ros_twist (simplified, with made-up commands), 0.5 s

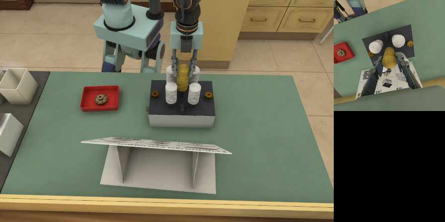R 281 411 248, 0 0 -100, -36 93 0, 39. Camera 838 583 858, -51 -22 -83, -39 92 0

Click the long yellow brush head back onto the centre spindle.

twist: {linear: {x: -0.001, y: 0.001, z: -0.015}, angular: {x: 0.00, y: 0.00, z: 0.00}}
gripper: {position: 0.028}
